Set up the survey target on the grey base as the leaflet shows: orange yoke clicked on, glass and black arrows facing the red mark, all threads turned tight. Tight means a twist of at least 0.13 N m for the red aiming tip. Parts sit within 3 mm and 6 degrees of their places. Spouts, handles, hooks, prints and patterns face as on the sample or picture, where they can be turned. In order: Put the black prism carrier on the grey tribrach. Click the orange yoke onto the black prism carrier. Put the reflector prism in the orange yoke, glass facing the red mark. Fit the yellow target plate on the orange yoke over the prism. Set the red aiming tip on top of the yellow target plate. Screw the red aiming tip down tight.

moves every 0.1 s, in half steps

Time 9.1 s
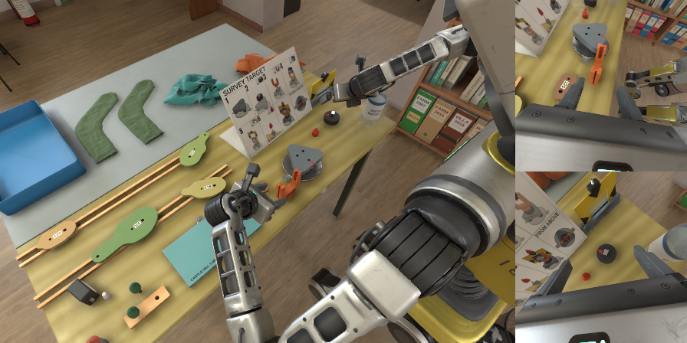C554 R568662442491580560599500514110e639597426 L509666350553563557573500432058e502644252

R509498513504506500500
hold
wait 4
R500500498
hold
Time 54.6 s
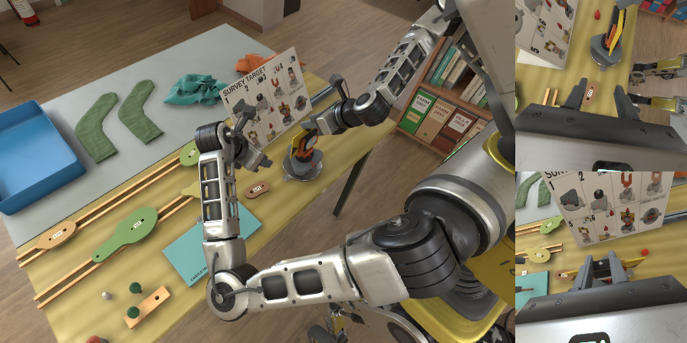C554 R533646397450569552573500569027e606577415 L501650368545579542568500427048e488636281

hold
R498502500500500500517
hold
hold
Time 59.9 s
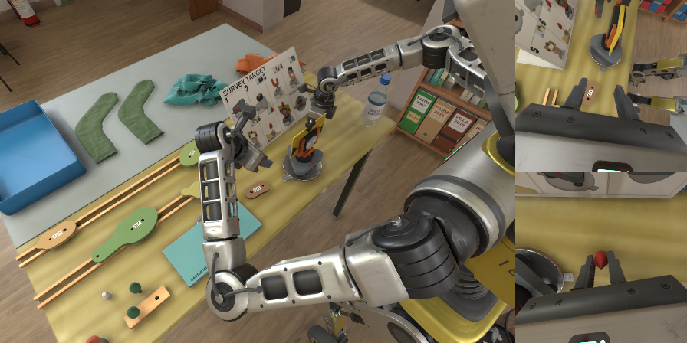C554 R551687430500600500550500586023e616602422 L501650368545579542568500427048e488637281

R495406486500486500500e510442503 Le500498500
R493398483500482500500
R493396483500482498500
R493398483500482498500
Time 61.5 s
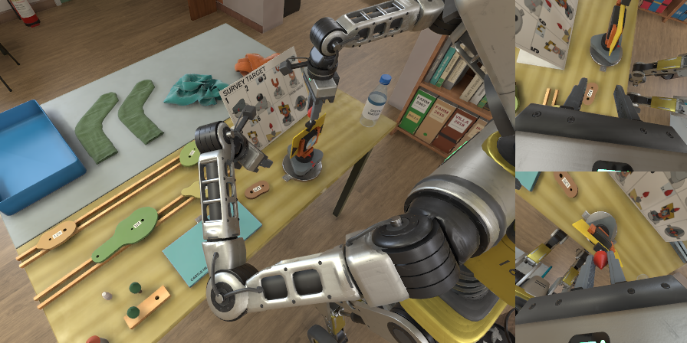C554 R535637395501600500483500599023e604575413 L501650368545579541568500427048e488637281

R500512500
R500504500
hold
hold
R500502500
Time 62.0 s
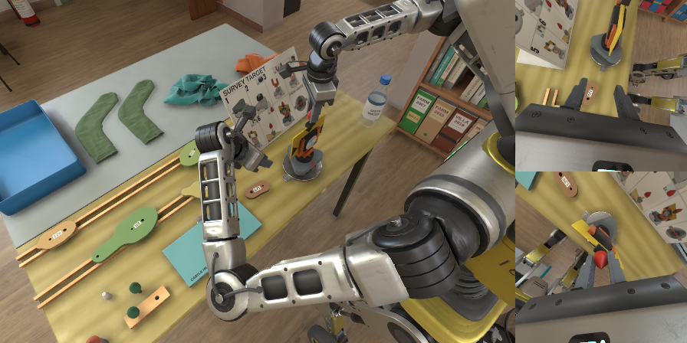C554 R535638395501600500483500599023e604576414 L501650368545579542568500427048e488637281

R500504500
R502506500
R502510500
R500512500
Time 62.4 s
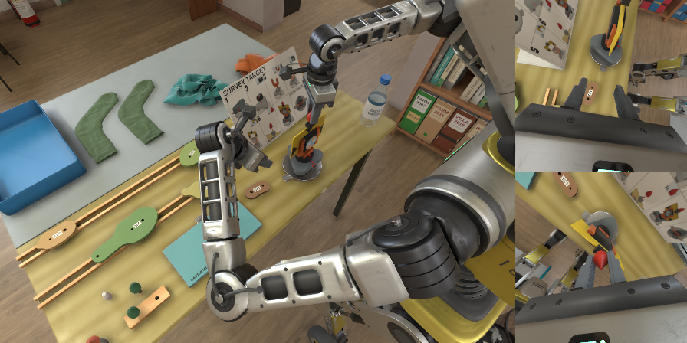C554 R535640395501600500483501599023e604577414 L501650368545579542568500427048e488637281

R500512500
R500510500
R500510500
R500508500
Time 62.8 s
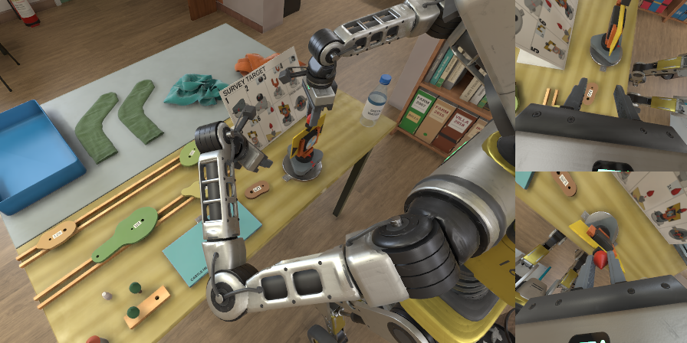C554 R535642395501600500483500599023e604578414 L501650368545579542568500427048e488637281

R500500500
hold
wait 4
R500500498500506500500
R502500498500540502500
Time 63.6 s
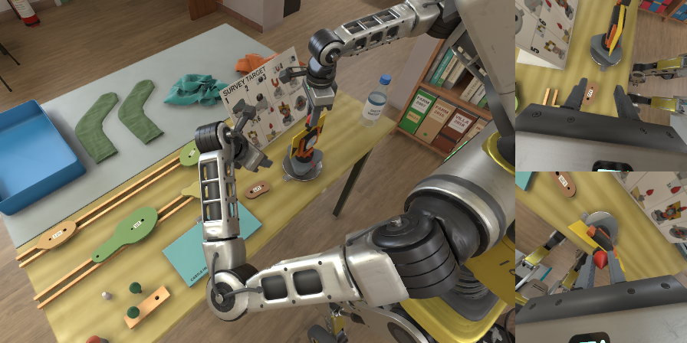C554 R535642395500600500489500599023e604578414 L501650368545579542568500427048e488637281

R500500500500578502500
R500500500500594500500
R500500500500596500500
R500500500500596500500
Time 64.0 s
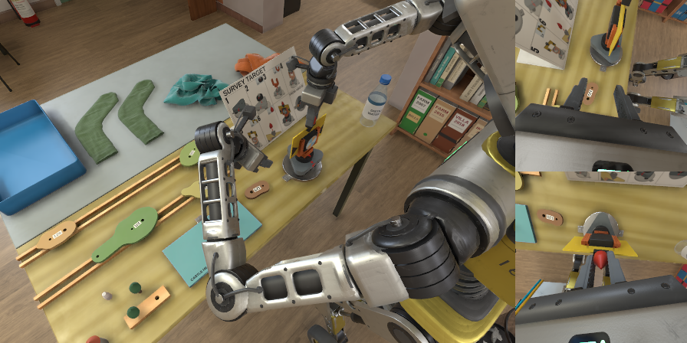C554 R535642394500600500556500583023e604575413 L501650368545579542568500427048e488637281

R500500500500598500500
R500500502500598500500e497478490
R500500502502596500500
R500502500502596500500
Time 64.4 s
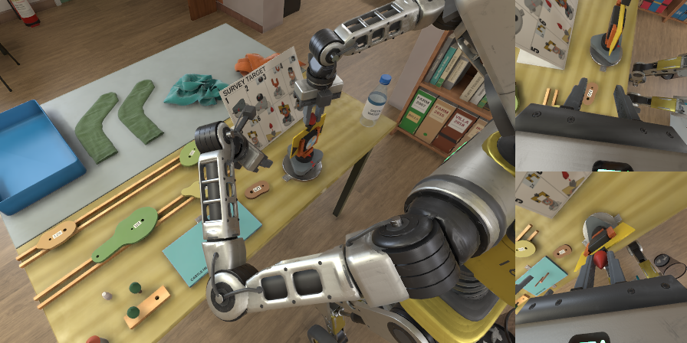C554 R535642394500600500597500524023e604571412 L501650368545579542568500427048e488637281

R500502500500596500500
R502500500500598500500
R502502500500598500500
R500502502502596500500
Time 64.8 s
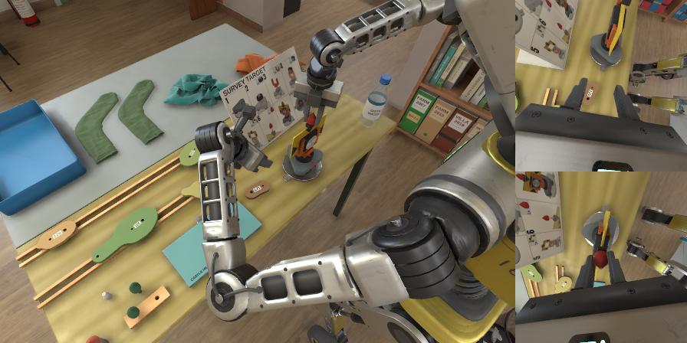C554 R535642394499600500588500452023e604568410 L501650368545579542568500427048e488637281

R500502502500590498500
R502502502500556498500
R502502500502520498500
hold
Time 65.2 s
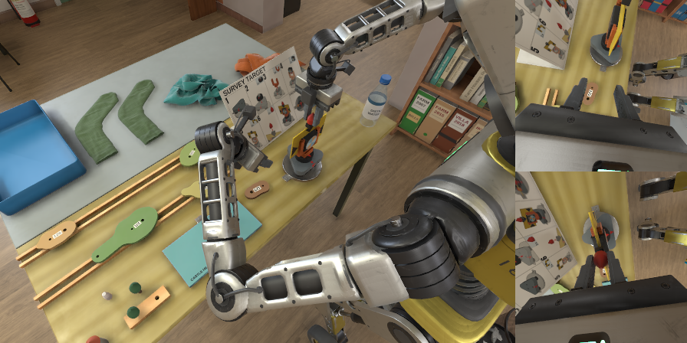C554 R535642394499600500566500425023e603565408 L501650368545579542568500427048e488637281

hold
R502502502500456498513
R502502502500412498500
R500500500500396500500
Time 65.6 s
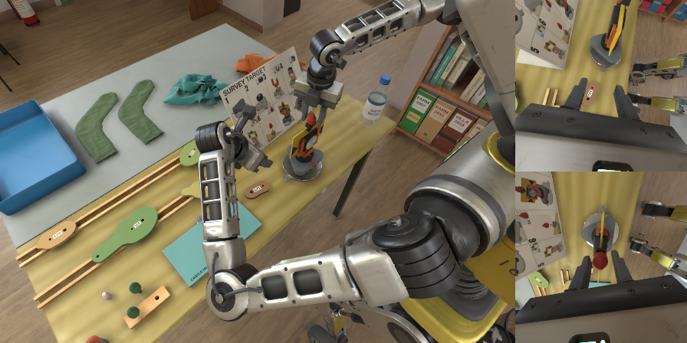C554 R536643395500600499591500459036e604568410 L501650368545579541568500427048e488637281

R498498498502396500500e501512506
R498498500502396500500
R500500500500396500500
R500500502500396500500
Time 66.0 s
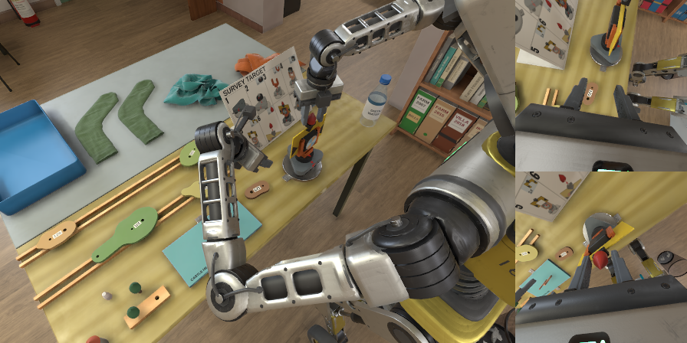C554 R535642395500600500593500536036e604571412 L501650368545579542568500427048e488637281

R500500500500396500500
R500500498500398498500
R500500500500398498500
R500500500500396500500
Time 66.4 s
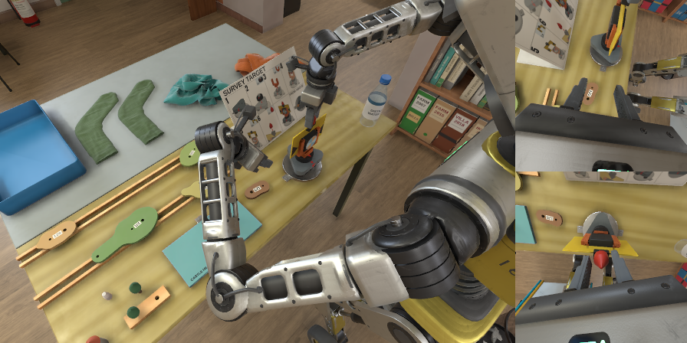C554 R535642395500600500540500592036e604576413 L501650368545579542568500427048e488637281

R500500500500396500500
R500500500500396500500e500510504
R498500500498396500500
R500500500498396500500
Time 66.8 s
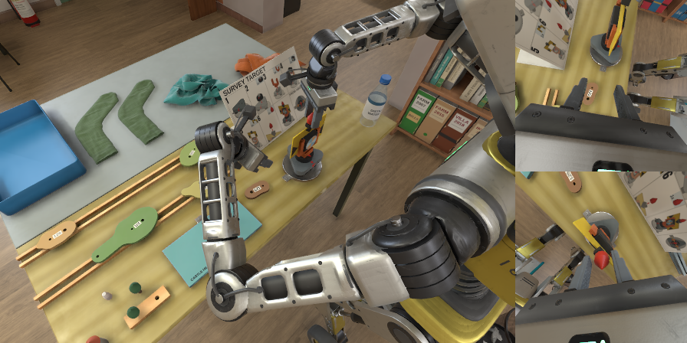C554 R535642395500600499462501593036e604579415 L501650368545579542568500427048e488636281

R500500500500396500500
R500500500500396500500
R500500500500396500500
R500500500500396500500
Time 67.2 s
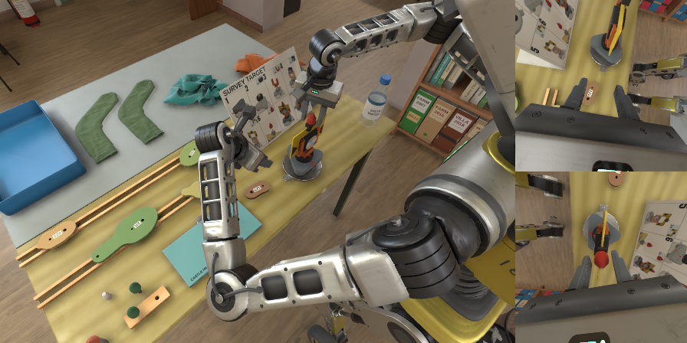C554 R535642395500600500408500538036e605582416 L501650368545579542568500427048e488636281

R500502498500396500500e498504500
R500500500500398500500
R500500500500398500500
R500500502500396500500
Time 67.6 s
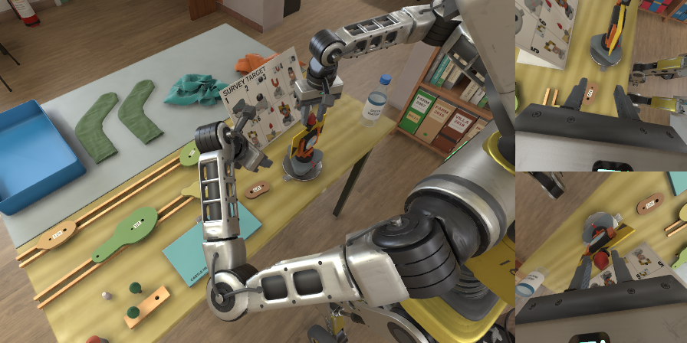C554 R535642395500600500408500461036e604584416 L501650368545579542568500427048e488636281

R500500500500396498500
R500500500500396500500
R500500500500396500500
R500500500500396500500
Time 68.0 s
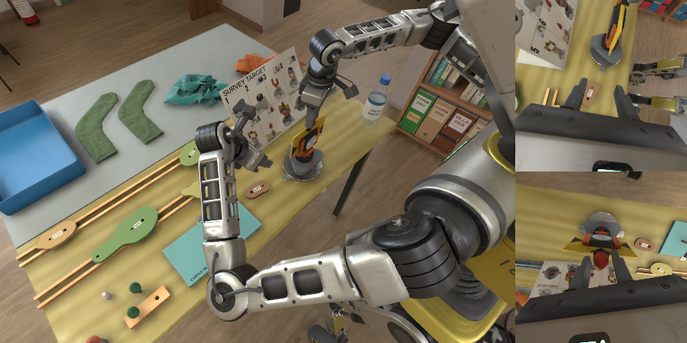C554 R535642395500600500463500407036e604586416 L501650368545579542568500427048e488636281

R500500500500402500464
R500500500500432500500
hold
R500500500502532500500
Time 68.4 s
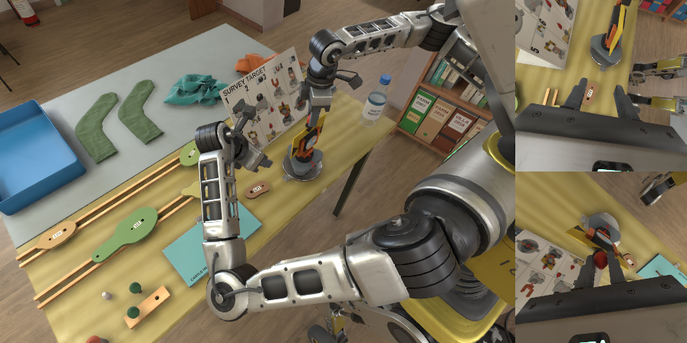C554 R535642395500600499502499400023e604588417 L501650368545579542568500427048e488636281

R500500500502582500500e502486498
R500500500500604500500
R500500502500608500500
R500500502500606500500
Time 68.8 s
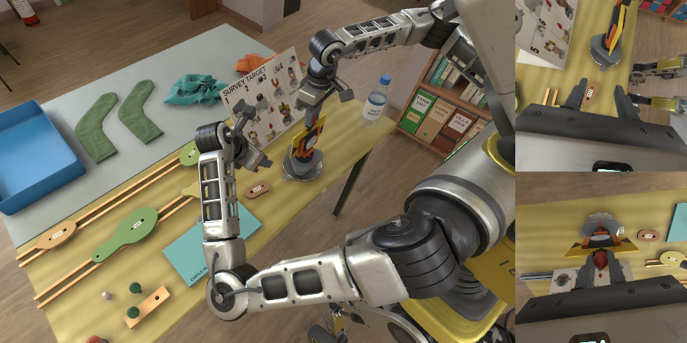C554 R535642394500600499429499429023e604586416 L501650368545579541568500427048e488637281

R500500502502606500500
R500500500502606500500
R500500500502606500500e500484496
R502500502500608500500
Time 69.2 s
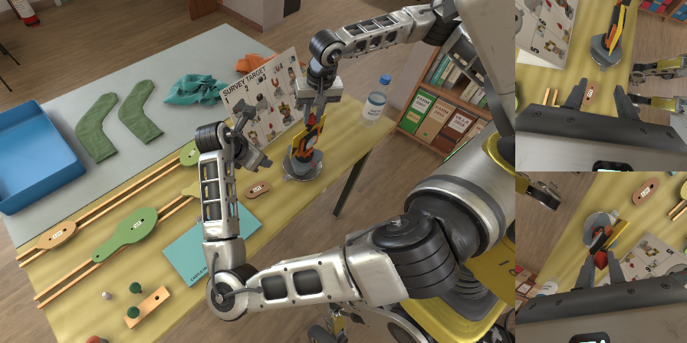C554 R535642394500600500400500503023e604583416 L501650368545579542568500427048e488637281

R502500502500608500500
R500500500500606498500
R500500500500606498500
R502500500500606498500e498482494
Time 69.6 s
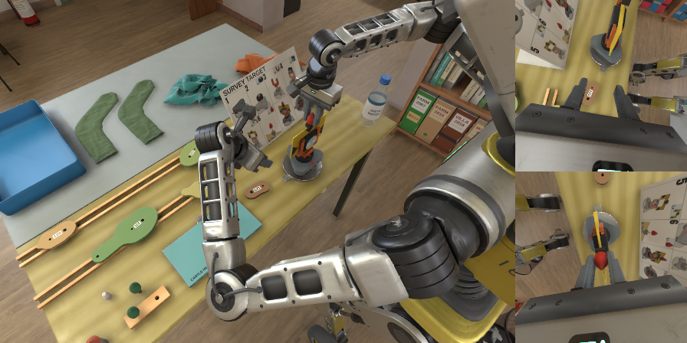C554 R535642395500600499433500575023e604581415 L501650368545579542568500427048e488637281

R502500500500606500500
R502500498500606500500
R502500498500606498500
R500500500500608498500
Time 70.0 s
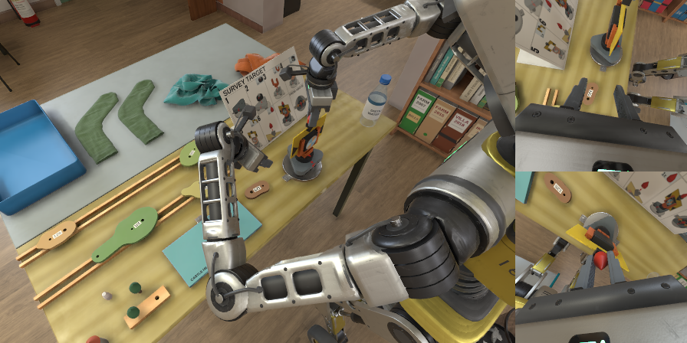C554 R535642395500600500508500600023e604578414 L501650368545579542568500427048e488637281

R500500500500608500500
R502500500500606500500e501480494
R502500500500606500500
R500500500500606500500
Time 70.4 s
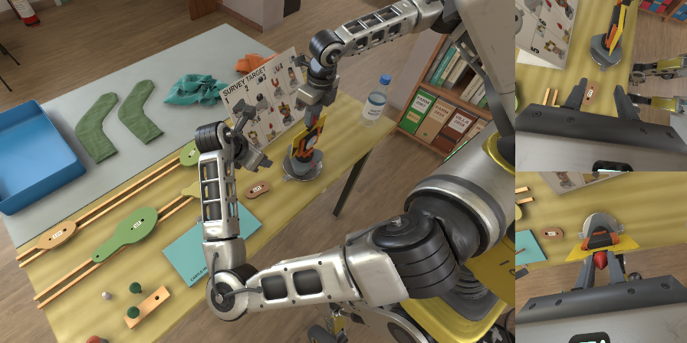C554 R535642395500600500578500562023e604574413 L501650368545579542568500427048e488637281

R500500500500606500500
R500500500500606500500
R500500498500606500500
R500500498500608500500e497478488
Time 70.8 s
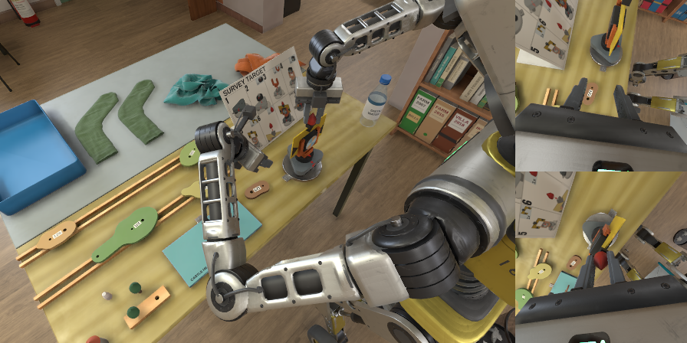C554 R535642395500600500599500486023e604571411 L501650368545579541568500427048e488637281

R500500500500608500500
R500500500500606500500
R500500500500598500500
R500500500500562500500
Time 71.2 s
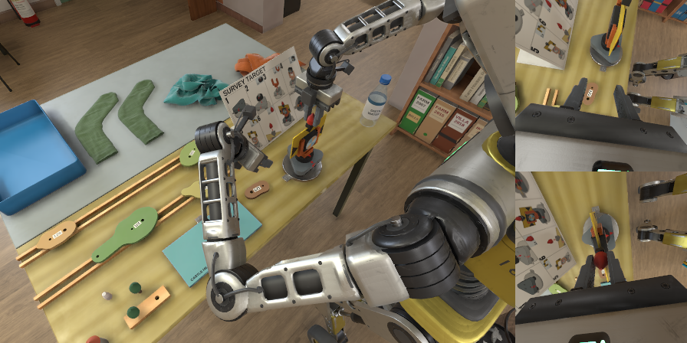C554 R535642395500600499563499423023e603566409 L501650368545579542568500427048e488637281

hold
hold
hold
R500500500500456500513
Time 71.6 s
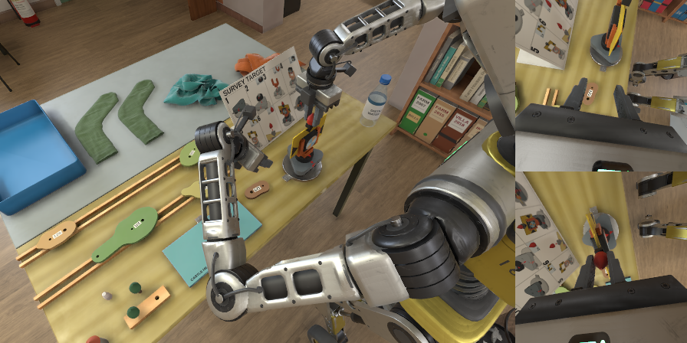C554 R535642395500600500564499423023e603566408 L501650368545579542568500427048e488637281

R500500500500412500500
R500500500500396500500
R500500500500394500500
R500500500500394500500
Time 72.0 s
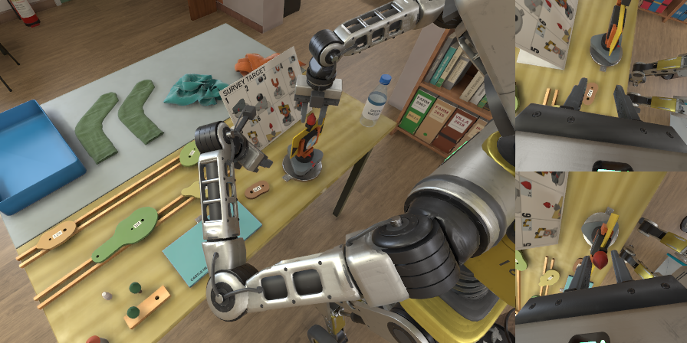C554 R535642394500600500600500491036e604570411 L501650368545579542568500427048e488637281

R500500500500396500500e502512506
R500500500500396500500
R500500500500394500500
R500500500500394500500
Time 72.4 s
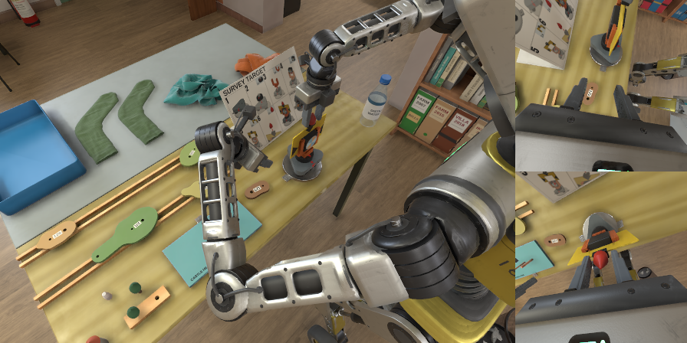C554 R535642395500600500582500558036e604574413 L501650368545579542568500427048e488637281

R500500500500396500500
R500500500500396500500
R500502500500396500500
R500500500500396500500
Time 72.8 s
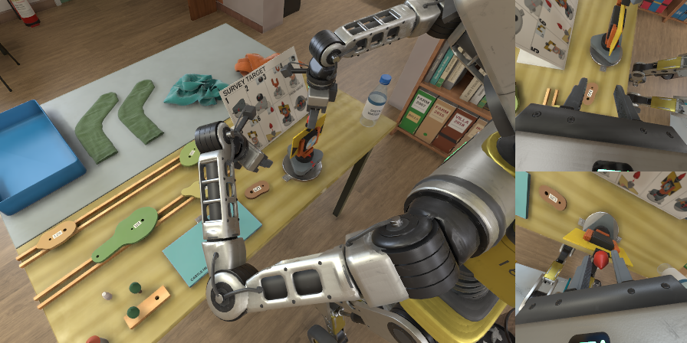C554 R535643395500600500506500600036e604578414 L501650368545579542568500427048e488637281

R500500500500394500500
R500500500500394498500e500508502
R500500500500396498500
R500500500500396500500
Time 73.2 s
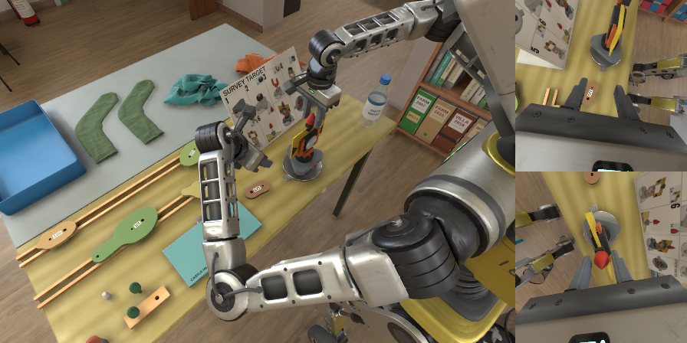C554 R535642394500600500432500574036e604580415 L501650368545579542568500427048e488637281

R500500500498394500500
R500500500500394500500
R500502500500396500500
R500500500500396500500
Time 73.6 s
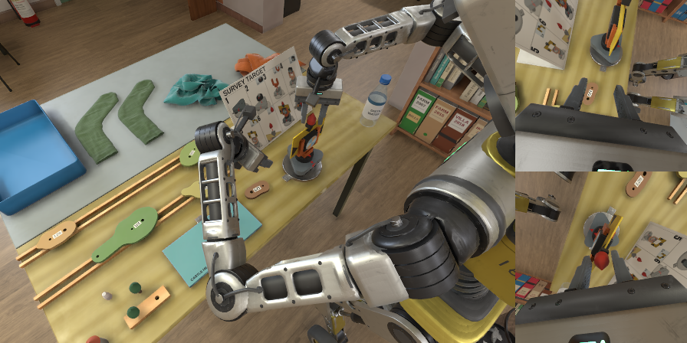C554 R535643394500600500400500503036e604584416 L501650368545579542568500427048e488637281

R500500502500394500500e498502500
R500500500500394498500
R500500500500396500500
R500500498500396500500
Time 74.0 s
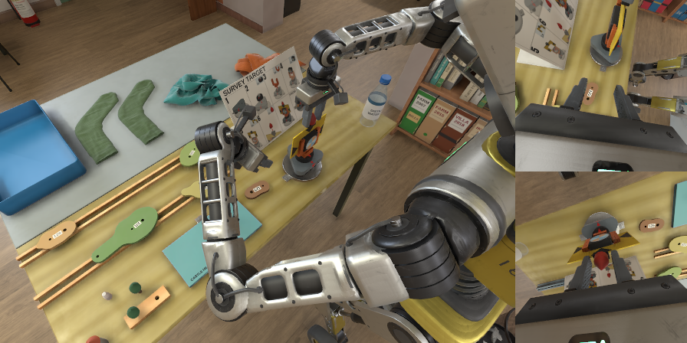C554 R535643395500600500429500430036e604585416 L501650368545579542568500427048e488637281

R500500500500394500500
R500500500500394498500
R500500502500402498465
R498500500500432500500
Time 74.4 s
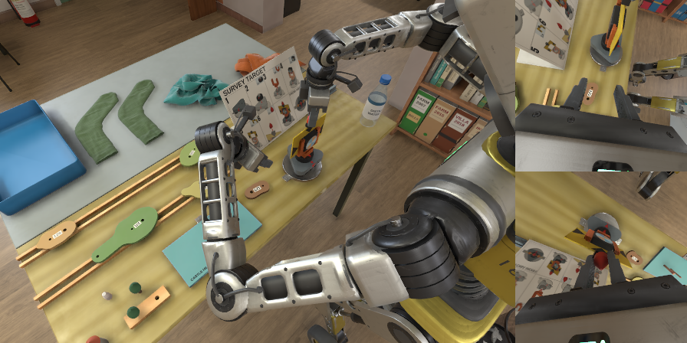C554 R535643395501600500495500400023e604587416 L501650368545579542568500427048e488637281

hold
R500500500500532500500
R500500500500582500500
R500500500500604500500e500488498
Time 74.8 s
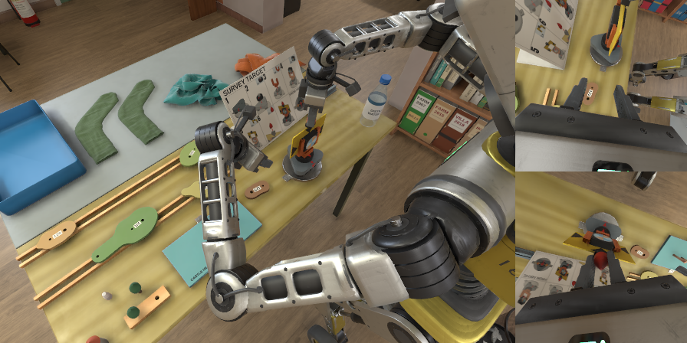C554 R535643395501600500462500407023e604587416 L501650368545579542568500427048e488637281

R500500500500606502500
R500500500500606502500
R500500500500606500500
R500500500500606500500
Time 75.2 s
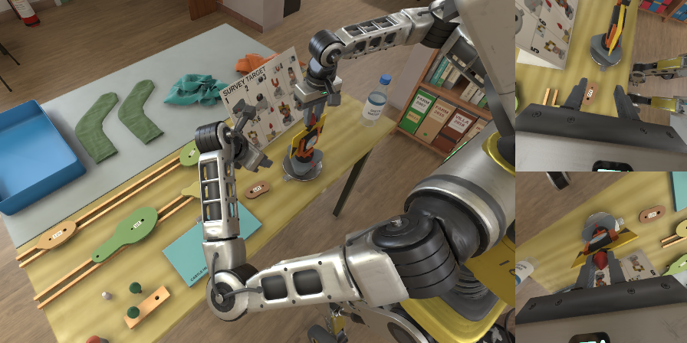C554 R535643394500600499407500464023e604585416 L501650368545579542568500427048e488637281

R500500500502606500500e500482496
R500500502502608500500
R500500502500608500500
R500500502500606500500
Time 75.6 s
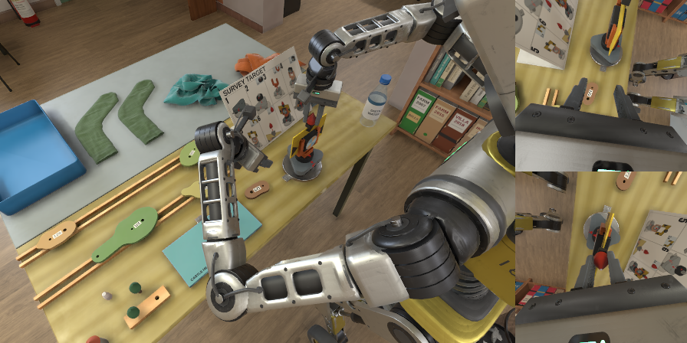C554 R535643395500600499410500543023e604582416 L501650368545579542568500427048e488637281

R500500500502606500500
R502500500502606500500
R502500500502606500500
R502500500500608498500e498484494
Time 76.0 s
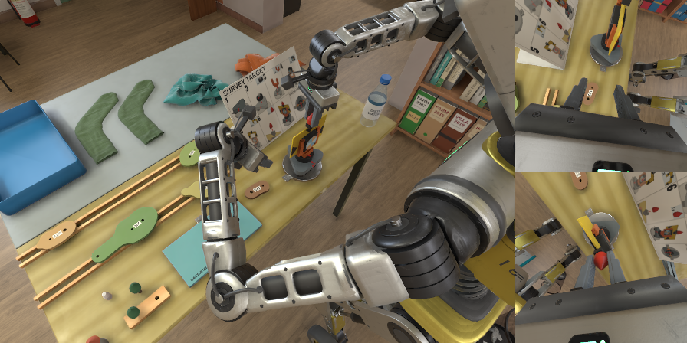C554 R535643395499600500469500595023e605580415 L501650368545579542568500427048e488637281

R502500500500608498500
R502500500500606498500
R502500500500606498500
R502500500500606498500
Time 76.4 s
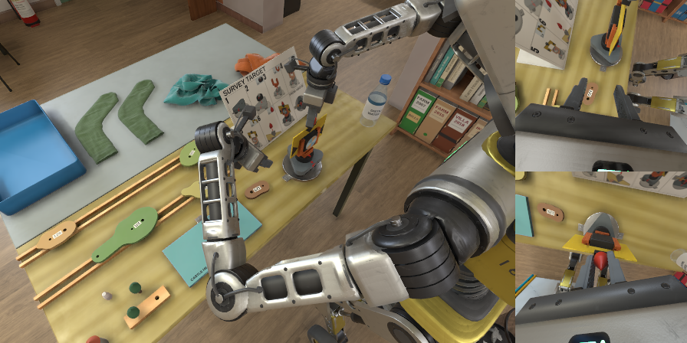C554 R535643395499600499539501592023e605577414 L501650368545579542568500427048e488637281

R502500500500606498500e495478490
R502500498500606498500
R502500498500606498500
R502500498500606498500
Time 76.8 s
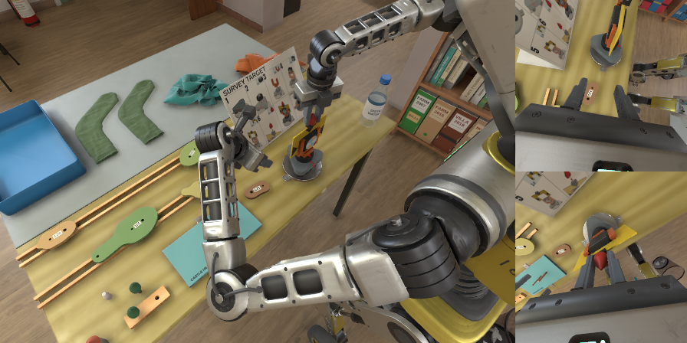C554 R535643395500600500597500526023e604573412 L501650368545579542568500427048e488636281

R500500498500606498500
R500500498500608498500
R500500500500608500500
R500500500500606500500
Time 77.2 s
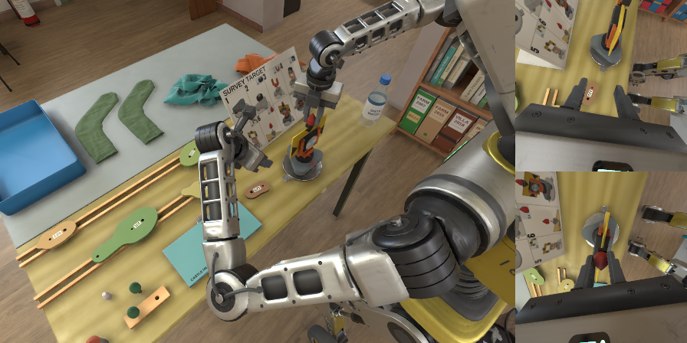C554 R535643395500600500585500447023e603569410 L501650368545579542568500427048e488636281

R500500500498598500500e497478486
R500500500500562500500
R500500500500522500500
hold
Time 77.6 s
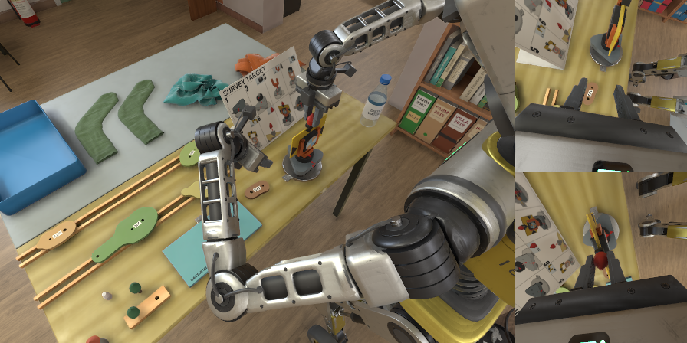C554 R535643395500600500560500420023e603566408 L501650368545579542568500427048e488637281

hold
R500500500500454500513
R500500500500406500500
R500500500500392500500
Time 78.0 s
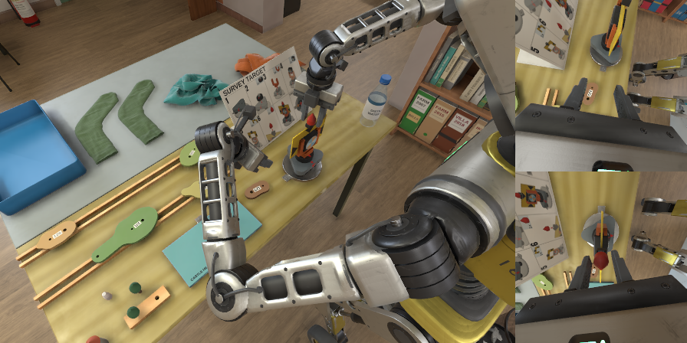C554 R535643395500600500589500454036e603568410 L501650368545579542568500427048e488637281

R500500500500392500500
R500500500500390500500
R500500500500390500500
R500500500500392500500
